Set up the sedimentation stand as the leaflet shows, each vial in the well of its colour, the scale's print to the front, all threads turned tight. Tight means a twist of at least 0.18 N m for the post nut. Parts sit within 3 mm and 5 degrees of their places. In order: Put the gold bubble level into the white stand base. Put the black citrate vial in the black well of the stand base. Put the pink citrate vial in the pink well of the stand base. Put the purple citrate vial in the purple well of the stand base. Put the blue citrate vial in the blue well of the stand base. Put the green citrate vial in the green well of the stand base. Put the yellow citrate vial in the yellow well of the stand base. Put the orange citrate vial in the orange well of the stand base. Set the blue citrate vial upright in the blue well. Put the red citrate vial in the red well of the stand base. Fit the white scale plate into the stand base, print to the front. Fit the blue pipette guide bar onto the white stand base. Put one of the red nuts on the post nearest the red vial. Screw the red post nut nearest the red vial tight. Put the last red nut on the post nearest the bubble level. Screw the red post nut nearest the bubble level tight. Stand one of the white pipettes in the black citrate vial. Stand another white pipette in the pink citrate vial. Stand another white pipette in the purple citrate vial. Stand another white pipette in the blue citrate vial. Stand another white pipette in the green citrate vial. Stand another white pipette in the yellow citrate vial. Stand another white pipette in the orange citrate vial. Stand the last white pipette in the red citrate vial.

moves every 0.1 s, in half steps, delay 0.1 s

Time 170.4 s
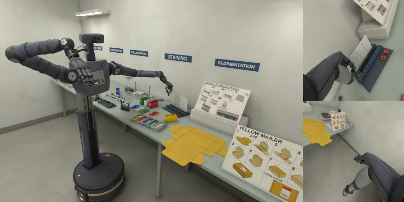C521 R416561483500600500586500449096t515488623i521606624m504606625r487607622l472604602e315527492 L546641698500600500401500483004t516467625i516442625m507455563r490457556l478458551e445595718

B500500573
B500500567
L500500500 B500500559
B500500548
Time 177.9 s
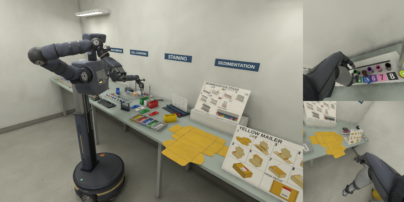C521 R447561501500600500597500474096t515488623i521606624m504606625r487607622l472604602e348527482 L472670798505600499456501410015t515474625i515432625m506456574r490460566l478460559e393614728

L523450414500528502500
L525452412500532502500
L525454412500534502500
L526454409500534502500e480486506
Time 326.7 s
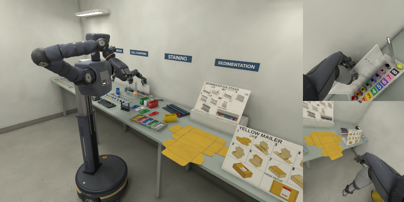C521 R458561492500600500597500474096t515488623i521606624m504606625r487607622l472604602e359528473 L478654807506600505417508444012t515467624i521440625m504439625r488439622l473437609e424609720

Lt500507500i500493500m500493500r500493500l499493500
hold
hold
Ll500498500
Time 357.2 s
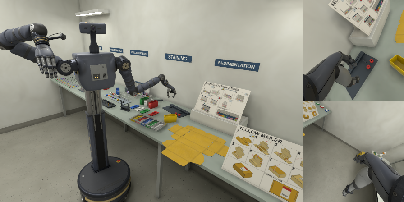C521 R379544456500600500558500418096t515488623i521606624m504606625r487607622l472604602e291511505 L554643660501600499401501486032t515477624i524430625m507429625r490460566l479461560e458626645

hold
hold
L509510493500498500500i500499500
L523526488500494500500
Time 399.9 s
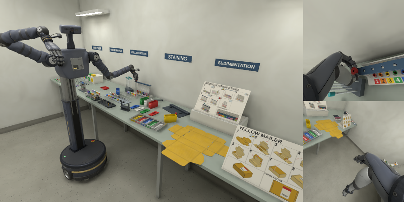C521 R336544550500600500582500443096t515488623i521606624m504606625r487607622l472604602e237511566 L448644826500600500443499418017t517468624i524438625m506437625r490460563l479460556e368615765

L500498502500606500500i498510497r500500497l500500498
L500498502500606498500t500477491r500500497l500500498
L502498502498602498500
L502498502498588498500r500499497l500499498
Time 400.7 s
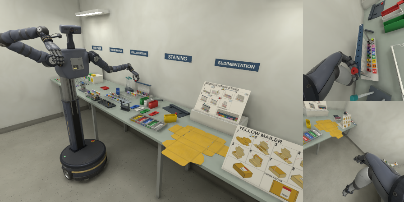C521 R336544550500600500582500443096t515488623i521606624m504606625r487607622l472604602e237511566 L448644826500600500403500524017t517469624i523438625m506437625r490459557l479459552e370598780

hold
L504498502r500498499
L500500500500500500500
hold
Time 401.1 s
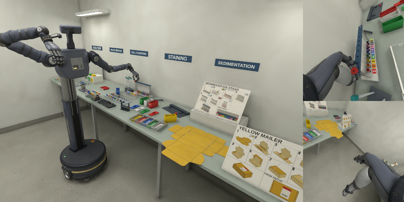C521 R336544550500600500582500443096t515488623i521606624m504606625r487607622l472604602e237511566 L448644826500600500403500524017t517469624i523438625m506437625r490457556l478459551e370598780

hold
hold
L500500500500500500500
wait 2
Lt499477491
Lt498478492m500511496
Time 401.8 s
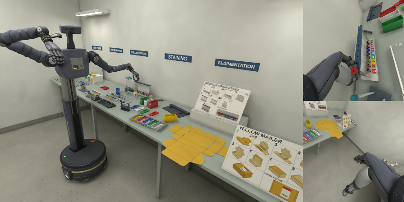C521 R336544550500600500582500443096t515488623i521606624m504606625r487607622l472604602e237511566 L448644826500600500403500525017t516469624i523438625m506437625r490457556l478459551e370598780

L502500502500498500500t499489497i499504499m500506498
L504498502500494500500t501500500i500499500m499500500
L504498502500482500500t501501500i500498500m500499500
L502498502500466500500t501502500i500497500m500497500
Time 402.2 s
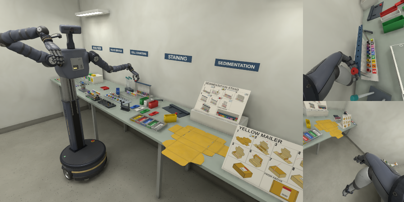C521 R336544550500600500582500443096t515488623i521606624m504606625r487607622l472604602e237511566 L448644826500600500402500521020t515471624i523437625m506436625r490457556l478459551e369599779

L500500502500446500500t500502499i500496500m500496499
L500500500500428500500m500496500
L500500498500412500500m500498500
L500500496500400500500t500502500r500501502l500501502
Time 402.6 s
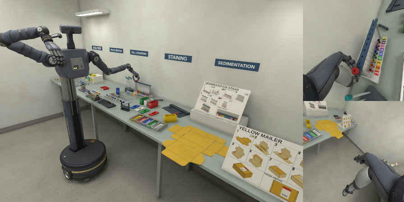C521 R337544550500600500582500443096t515488623i521606624m504606625r487607622l472604602e237511566 L448644827500600500403500477026t516474624i523433625m506432625r490457556l478459551e363609774

L502500498500392500500i500499500r500502506l500501503
L502502500500390500500r500501504
L502502500498390500500r500503504l501501505
L502500500500392500500r500502504
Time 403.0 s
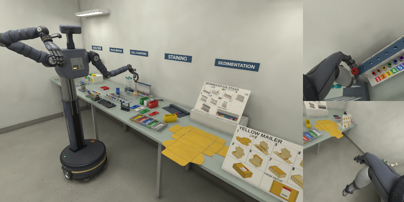C521 R336544550500600500582500443096t515488623i521606624m504606625r487607622l472604602e237511566 L448644826500600500447500415028t516475624i523432625m506432625r490459561l478460554e370615764

L500500500500392502500i500499500m500499500l501501504
L498500500498390502500l500500502
L498500500500408502500r500499502
L498500500500438504500t499500501l500500501
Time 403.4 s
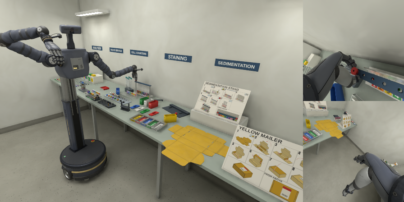C521 R336544550500600500582500443096t515488623i521606624m504606625r487607622l472604602e237511566 L449644826501600500523500403029t516475624i523431625m506431625r490461564l479461559e388608759

L498500500498466502500
L498498500498486500500
L498500500
hold
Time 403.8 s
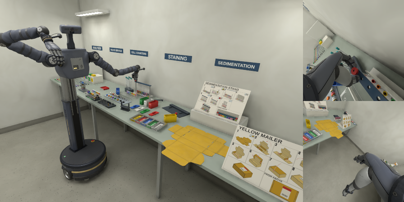C521 R337544550500600500582500443096t515488623i521606624m504606625r487607622l472604602e237511566 L448644826500600500544500410030t515475625i523431625m506431625r490460566l479461560e392605759

Lt500498500i500499501
L500500500500502500500t500494500i500507501m500505500
L498500500500506500500i500504500
L498500500500514500500t500495500i500507500m500505500
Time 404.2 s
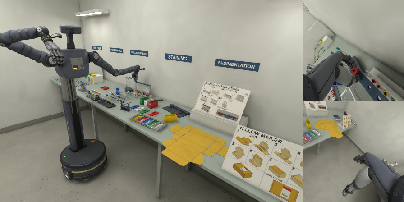C521 R337544550500600500582500443096t515488623i521606624m504606625r487607622l472604602e237511566 L448644826500600500543500410023t515472625i523434626m506433625r490460566l479461560e391605759

L498500500500524500500t500500499m500505500
L498500500500540500500t500492498i500504499m500502499
L500502500500560500500t501482494i499508497m500505497r500500497l500500498
L502502500500580500500t502476492i498511496m500507496l501500497
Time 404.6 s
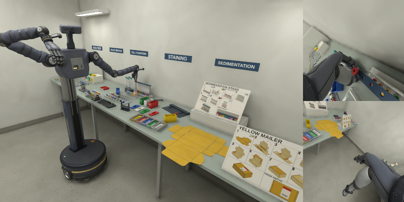C521 R336544550500600500582500443096t515488623i521606624m504606625r487607622l472604602e237511566 L448644826500600500521500402019t515471624i524436626m506437625r490460566l479461560e384611759

L500500500500596500500i498512496m500508497r500500497
L500500502500604500500t503476491i498513495m499509496r500500497l501499497e420516533
L500500502500606500500t503483495i499510497m499506498r500500497
L500500502500606498500t503481493i499511496m500506497r500500497l500500498
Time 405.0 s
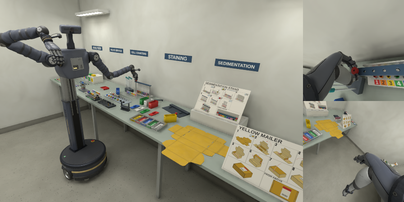C521 R336544550500600500582500443096t515488623i521606624m504606625r487607622l472604602e237511566 L448644826499600500452499412017t515469624i523437625m506438624r490460561l479460556e368615765

L500500500500606498500t503478492i498512496m500507497r500500497l500500498
L502500500500606500500t503475491i498513496m500509497l500500498
L502500500498606500500t503476491i498514495r500499498l500499498
L502498500498596498500l500499498
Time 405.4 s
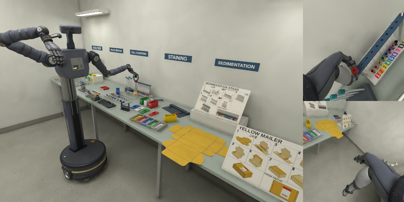C521 R336544550500600500582500443096t515488623i521606624m504606625r487607622l472604602e237511566 L448644827499600500404499472017t515469624i524436625m506438624r490460558l479460553e363606776

L502500498500580498500r500499499
L502498498500552498500
Lt502479493i498511496m500506497r499499499l500499499
L502498498500506500500t502482494i498510497m500505498
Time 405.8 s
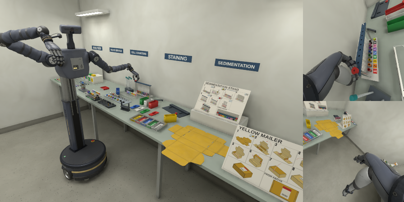C521 R337544550500600500582500443096t515488623i521606624m504606625r487607622l472604602e237511566 L448644827500600500402500521017t515469624i524437625m506438625r490459557l478459551e369598780

Lr500499499
Lt502479493i498512496m500507497r500498499
Lt502478492r500499500
L502498498500496500500t501489497i499506498m500504498
L500498498500494500500t500501500i500499500m499500500r500501500
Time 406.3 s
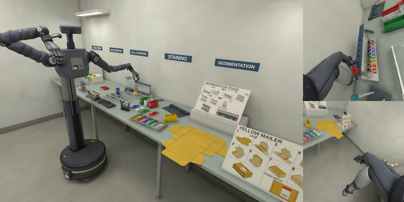C521 R336544550500600500582500443096t515488623i521606624m504606625r487607622l472604602e237511566 L448644827500600500402500522017t515469624i523437625m507438625r490457556l478458551e369598780

L500498498500484500500t500502500i500498500m500498500r500501500
L500500498500468500500t500502500i500497500m500497500
L500500498500448500500t501503500i500496500m500496500
L500500498500430500500e472548472
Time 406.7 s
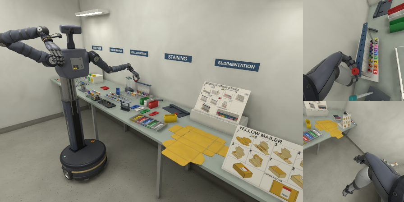C521 R337544550500600500582500443096t515488623i521606624m504606625r487607622l472604602e237511566 L448644827500600500400500504024t514473624i524434625m506435625r490458556l478458551e365603778

L500500500500416500500m500498500
L500500500500404500500t500501500m500499500r500501502l500501501
L502500500500398500500m500499500r500501506l501502505
L502502500500396500500r500500505l500502504
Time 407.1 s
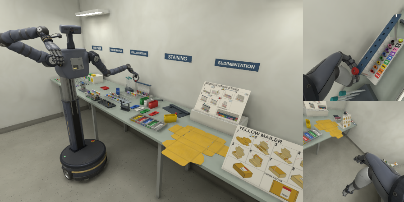C521 R336544550500600500582500442096t515488623i521606624m504606625r487607622l472604602e237511566 L448644827500600500413500451028t516475624i524431625m506433625r490458557l478458551e362610772

L500502500500396502500m500499500r500501503l501502504
L500500498500396502500r500500502l501502503
L500500500500394502500r500500502
L500500500500394502500r500500502l500500502
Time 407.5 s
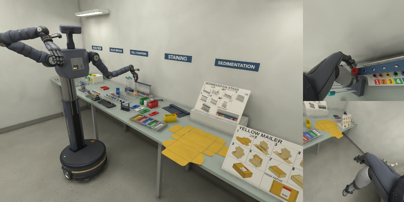C521 R336544550500600500582500443096t515488623i521606624m504606625r487607622l472604602e237511566 L448644826501600500480500402029t515475624i524431625m506431625r490459562l479462557e377613762

L500498500500414502500r500500502
L498500500500440502500r500500502
L498500500500468502500r500500502l500499501
L498500500500488502500
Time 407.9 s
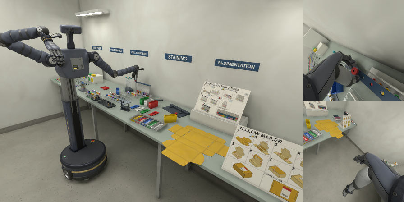C521 R337544550500600500582500443096t515488623i521606624m504606625r487607622l472604602e237511566 L448644826500600501535500406029t515475624i524431625m506431625r490459565l479462559e389607760

hold
hold
L500500500t500499500i500501500
L500500500498504500500t500495500i500505500m500504500
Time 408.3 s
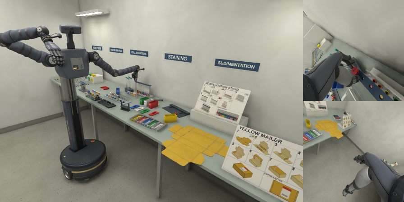C521 R336544550500600500582500443096t515488623i521606624m504606625r487607622l472604602e237511566 L448644826500600501538501407029t515475624i524431625m506431625r490459566l478461559e389606760

L500500500498508500500
L500500500500516500500t499495500i500505500m500504500
L500500500500528500500t499500500i500505500m500504500
L498500500500550500500t500499499i500501499m500499500
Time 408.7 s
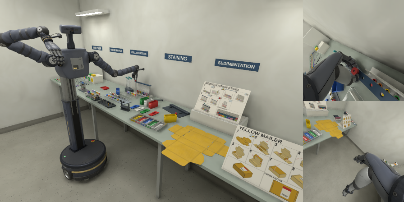C521 R337544550500600500582500443096t515488623i521606624m504606625r487607622l472604602e237511566 L448644827500600500526500403020t515471625i524437626m506436625r490459566l478461559e386608760

L498502500500570498500t501489497i499504499m500503499r500500499l500500499
L498500500500588498500t502479493i499508497m500508496r500500497l501500497
L498500500500600500500t501474491i498512496m500511495
L498500502500604500500t501476491r500500497l501499497e427502538
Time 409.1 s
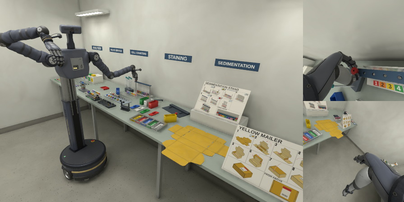C521 R337544550500600500582500443096t515488623i521606624m504606625r487607622l472604602e237511566 L448644826499600500465500406017t517469624i524438625m506436624r490459564l479461557e372615763

L498498502500606500500i498512496m499511496r500500497
L500498502500606498500l500500498
L500498502498606498500t500477491r500500497l500500498
L500500502498606498500l500500498
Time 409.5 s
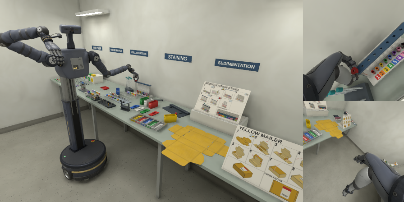C521 R336544550500600500582500443096t515488623i521606624m504606625r487607622l472604602e237511566 L448644826499600500409499458016t517468624i524438625m506437625r491460560l479460554e362609773

L500498502500604498500r500499497l500499498
L500498502500590498500
L502498502500570498500
L502498502500540498500t499477491r499499498l500499499
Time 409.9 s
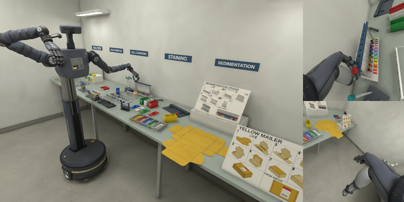C521 R336544550500600500582500443096t515488623i521606624m504606625r487607622l472604602e237511566 L448644826500600500402500522016t517468624i524438625m506437625r491459558l479459552e368598780

hold
hold
hold
L502498502498496502500t499488496i499506498m500505498
L502498502498490502500t501500500i500501500m500501500
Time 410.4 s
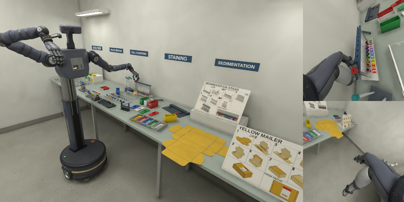C521 R336544550500600500582500443096t515488623i521606624m504606625r487607622l472604602e237511566 L448644826501600500404500528016t517468624i524438625m506437625r490458556l478458551e370596781

L502498502500476500500t500501500i500499500m500499500
L502498500500460500500t500502500i500497500m500497500
L500500500500438500500t500502500i500496500m500496500
L500500500500420500500t500502500i500496500e465554471
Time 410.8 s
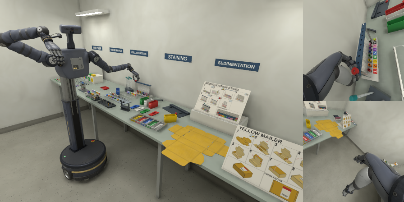C521 R337544550500600500582500443096t515488623i521606624m504606625r487607622l472604602e237511566 L448644827500600500400500506022t517472624i524435625m506434625r490458556l478458551e364602779

L500500498500408500500
L502500498500400500500t500502500r500501502l500501501
L502500498500394500500t499502500r500503503l500500503
L502502500500392500500m500499500r500501506l500501503
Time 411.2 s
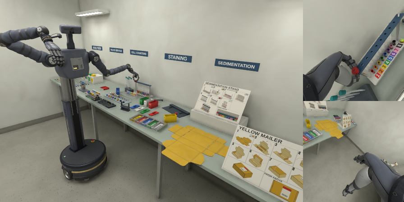C521 R336544550500600500582500443096t515488623i521606624m504606625r487607622l472604602e237511566 L448644827500600500419500441027t517474624i524432625m506432625r490459557l478459552e362612771

L500502500500392500500t499501500i500499500r500500504l501503504
L500502500500390500500r500501503l501502504
L500500500500390502500t499500500m501500500r500500502l501501503
L500500500498394502500r500500502
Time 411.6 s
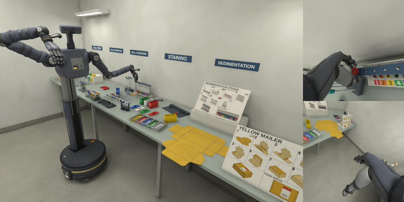C521 R336544550500600500582500443096t515488623i521606624m504606625r487607622l472604602e237511566 L448644826501600500477500403029t516475624i524431625m506431625r490460562l479461556e372614764

L500498500500416502500r500500502l500500502
L498498500500446502500r500500502
L498500500500474502500
hold
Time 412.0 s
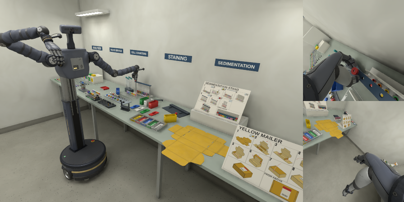C521 R337544550500600500582500443096t515488623i521606624m504606625r487607622l472604602e237511566 L448644826500600501539500408029t515475624i524431625m507431625r490460565l478461559e389606760

hold
L498500500498500500500
hold
Lt500497500i500503500m500503500
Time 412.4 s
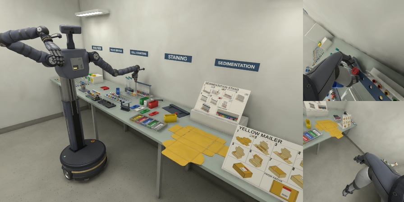C521 R336544550500600500582500443096t515488623i521606624m504606625r487607622l472604602e237511566 L448644826500600500540500408029t515475624i524431625m507431625r490460565l478461559e390605761

L500500500500504500500t500495500i500505500m500505500
L500500500500508500500i500505500m500505500
L500500500500516500500t500499500i500505500m500505500
L500500500500526500500t500497499i500501499m500501499
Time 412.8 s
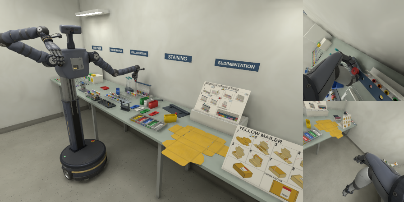C521 R337544550500600500582500443096t515488623i521606624m504606625r487607622l472604602e237511566 L448644826500600500536500407021t515472625i524436625m507436625r490460565l478461559e388607761

L500500500500546500500t501488497i499504499m499504498r500499498l501499498
L500500500500568500500t502480493i498508497m499507496r500500497
L500500500500586500500t502478493i498511497m499509497r500500497l501500497
L500500502500598498500t501478492i498512496m500509496r500500497l500500498e418520529
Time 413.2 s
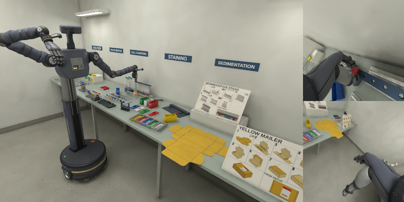C521 R337544550500600500582500443096t515488623i521606624m504606625r487607622l472604602e237511566 L448644826499600500497500400018t516469624i523436625m506438624r490460563l479460557e376613763

L500500502500604498500t501478492i498513496m500510496r500500497l500500498
L500500500500606500500t501477492r500500497l500499498
L500500500500606500500r500499497l501499498
L500500500500606500500i499513496r500499497l500499498
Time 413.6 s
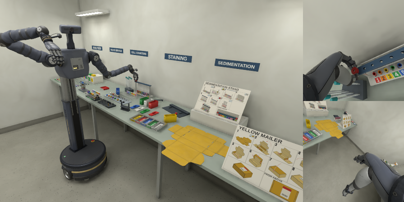C521 R336544550500600500582500443096t515488623i521606624m504606625r487607622l472604602e237511566 L448644826499600500428500430017t515469624i523436625m506438624r490460560l479460554e362612771

L500500500498606498500
L500500500498604498500r500499498l500499498
L502498500500592498500
L502498498500574498500
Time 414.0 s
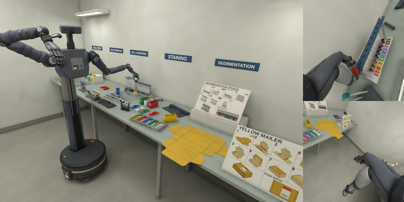C521 R336544550500600500582500443096t515488623i521606624m504606625r487607622l472604602e237511566 L448644827500600500400500499016t518468624i524436625m505439624r490459557l478459552e365601780

L502498498500544500500t496480493m500508497r499499499
L502498496500516500500t496483494i498511497m501507498l500500499
Lt496481493i498511496r500499499
Lt497478492i497512496m500509496
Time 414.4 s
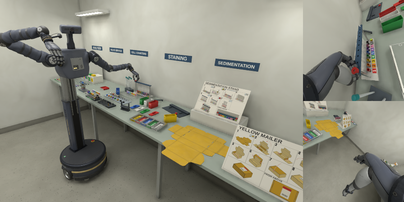C521 R337544550500600500582500443096t515488623i521606624m504606625r487607622l472604602e237511566 L448644827500600500403500525016t517469624i524437625m505439625r490458556l478458551e369596781

Lt499481494i498510497m500508497
L502498498500498500500t500493498i499504499m500503499
L502498500500492500500t500501500i500499500m500499500
L500498500500482500500t500502500i500498500m500498500
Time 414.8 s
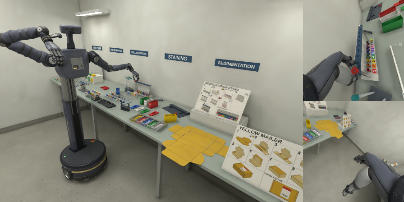C521 R336544550500600500582500443096t515488623i521606624m504606625r487607622l472604602e237511566 L448644827500600500403500525017t516470624i524437625m506438625r490457556l478458551e369596781

L500500498500468500500t500502500i500497500m500496500
L500500498500450500500t500503500i500496500m500495500
L500500500500436500500t500503500r499500503l500500503
L498500500500424500500m501497500r500501504l500501503e474546472
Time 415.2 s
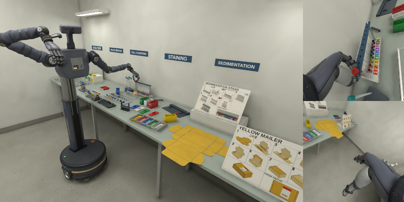C521 R336544550500600500582500443096t515488623i521606624m504606625r487607622l472604602e237511566 L448644826500600500400500495026t516474624i524433625m506433625r490457556l478458551e362604778

L500502500500414500500t499501500r500502507l501502506
L502502498500410500500r500501504l500501503
L502500500500410500500r500500504
L500500500500410500500r500500502l500500502
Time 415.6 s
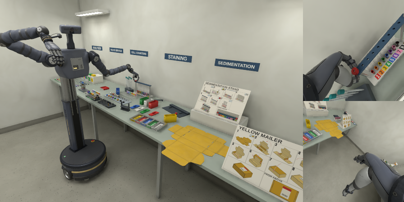C521 R336544550500600500582500443096t515488623i521606624m504606625r487607622l472604602e237511566 L448644826500600500422500438029t515475624i524432625m507431625r490459562l478460556e362612771

L500500500500412502500r500500502
L500500500500432502500r500500502
L500500502500456502500l501500501
L498500502500478502500r500501501l501500501
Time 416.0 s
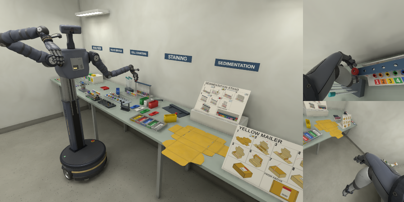C521 R337544550500600500582500443096t515488623i521606624m504606625r487607622l472604602e237511566 L448644826500600500467500406029t515476624i524432625m507431625r490459565l478460558e370613766

L500500500500492500500
Ll500501501
hold
Lt500496500i499504500m500503500
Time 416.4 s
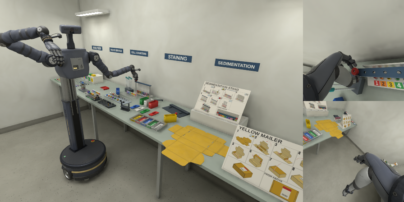C521 R336544550500600500582500443096t515488623i521606624m504606625r487607622l472604602e237511566 L448644826500600500473500404029t515476624i524432625m507431625r490460566l479461559e371613766

L500500500500502500500t500494500i499505500m500505500
L498500500500506500500i500505500
L498500500500508500500t500495500i500505500m500505500
L498500500500510500500t500496498i500502499m500502499
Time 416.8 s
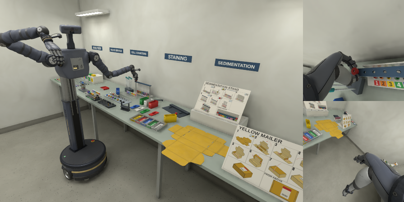C521 R337544550500600500582500443096t515488623i521606624m504606625r487607622l472604602e237511566 L448644826500600500470500405021t515471625i524436626m507435625r490460566l478461560e370613766

L500500500500518500500t501485495i499507497m499507497r500499498l501499498
L500500500500528500500t502474490i498512495m499511494r500500497
L500498500500546500500t502472489i498513496m499513495r500500497l501500497
L500498500500560500500r500500497l500500498
